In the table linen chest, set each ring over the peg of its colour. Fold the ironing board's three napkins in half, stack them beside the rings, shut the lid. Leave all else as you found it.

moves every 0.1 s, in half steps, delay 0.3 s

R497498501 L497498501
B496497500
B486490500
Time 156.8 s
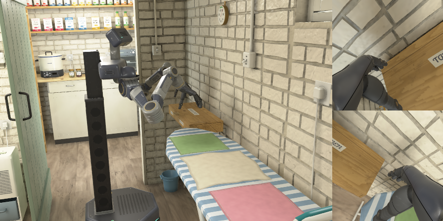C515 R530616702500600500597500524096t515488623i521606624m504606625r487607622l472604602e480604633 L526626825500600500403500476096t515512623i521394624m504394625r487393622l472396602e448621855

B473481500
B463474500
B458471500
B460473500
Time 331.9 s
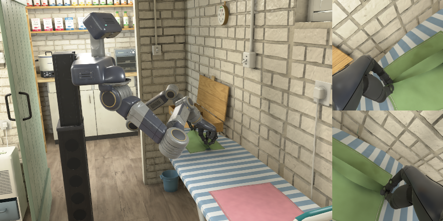C515 R545639612500600504598499522000t512546620i523543623m506560622r490543556l478542551e504605528 L534636661503600491403501478000t514467623i518454624m506451622r490457556l478458551e449631686

R497516501497500498500 L497502501498500499500
R496514500 L497502501497500498500
R494508501
R497502501
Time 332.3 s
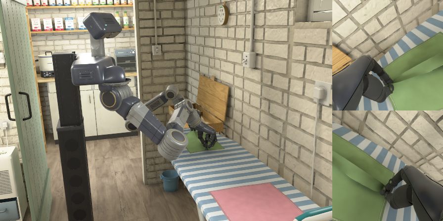C515 R544643613500600503598499522000t512546620i523543623m506560622r490543556l478542551e503607529 L534637661503599488403501478000t514467623i518454624m506451622r490457556l478458551e448632686

L498500499
hold
hold
hold
hold
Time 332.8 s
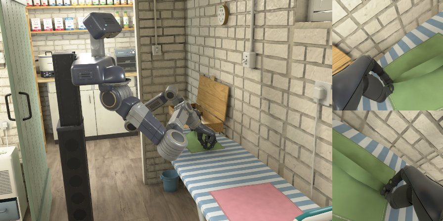C515 R544645613501600502598499522000t512546620i523543623m506560622r490543556l478542551e502608529 L534637661504599487403501478000t514467623i518454624m506451622r490457556l478458551e447632686

hold
R500502500
R500504500
R497502501
R497504501
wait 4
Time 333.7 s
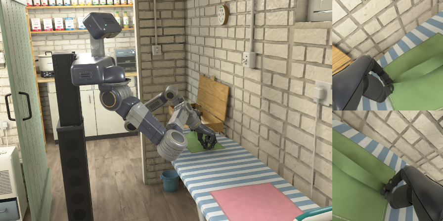C515 R544645613501600502598498522000t512546620i523543623m506560622r490543556l478542551e502608529 L534637661504599487403501478000t514467623i518454624m506451622r490457556l478458551e447632686

Rt505508497i497495498
Rt504497501i501505501m500506501r500499502l500499501
Rt503477504i503525504m500517503r500499504l501498505
R498506499t503465504i504537503m500523503r500498508l501497506
R498506499t503468503i502543501m500521502l501499506
Rt501473501i500537499m500516501r500500504
Rt501478500i497529496m500511500r500500502l500500502
Rt501480500i497518496r500500502l500500502
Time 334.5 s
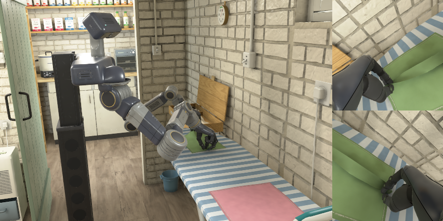C515 R544645613501600502597498522016t514532623i523553624m506573624r490541560l479540555e502608529 L534637661504599487403501478000t514467623i518454624m506451622r490457556l478458551e447632686

Rt501481500i498513498 Lt503483494
Rt501481500m501499501
Rt501490501i500502502m501501500
R497506498t500505501i501493503m501495500r500500499l501500498
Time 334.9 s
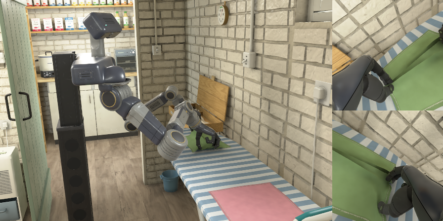C515 R545645613501600502597498522059t515516623i523588622m506591625r490541565l478539559e502608529 L535637661504599487402501478000t514467623i518454624m506451622r490457556l478458551e447632686

Rt501515499i500487502m500490499r500500497
R497504498t501521497i500485500m500488499l501500497
Rm500491499r500500497
Rt500510499i500493500m500494500r500500497l501500497
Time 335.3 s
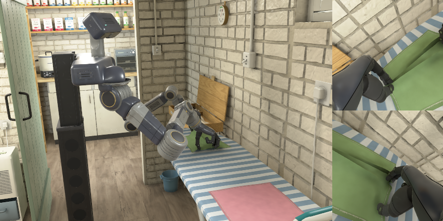C515 R544644613501600502597499522062t516513624i523587624m506591625r490541566l479539560e502608529 L534637661504599487403501478000t514467623i518454624m506451622r490457556l478458551e447632686

Rt499500500m500495500
Rt499496502r500500497l500500498
Rl500500498
Rt500496501m500499501r500501498l500501499
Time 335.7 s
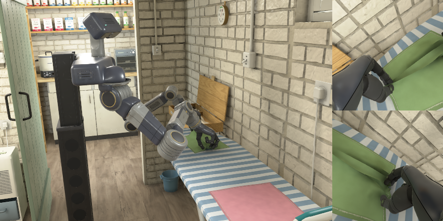C515 R544645613501600502597499522029t516532622i523573624m506580624r490541562l479539556e502608529 L534637661504599487403501478000t514467623i518454624m506451622r490457556l478458551e447632686

Rr500501500
Rr500501501l500501501
Rt499496501r500500502l500500502
R498498499500500500500r500500502
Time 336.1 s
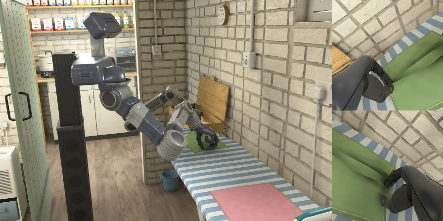C515 R544645613501600502598498522029t516529623i523570625m506577625r490541559l479540554e502608529 L534637661504599487403501478000t514467623i518454624m506451622r490457556l478458551e447632686

R497492501r500499503l501499502
R497484501t500497501l501499502
R499480502t500491500i501507500r500499504l500499504
R502480501t500484500i501514500m500508500r500500502l500500502
R506480501t500486500r500500502l500500502
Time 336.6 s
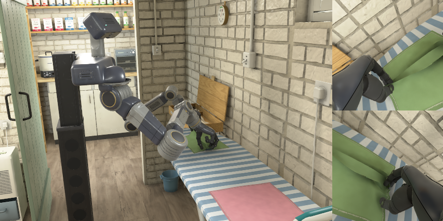C515 R544644613501600502598499522032t515526624i523570625m506577625r490541562l479540556e502608529 L534637661504599487403501478000t514467623i518454624m506451622r490457556l478458551e447632686

R508480503r500500501
R508480503
R508482503
R503490502
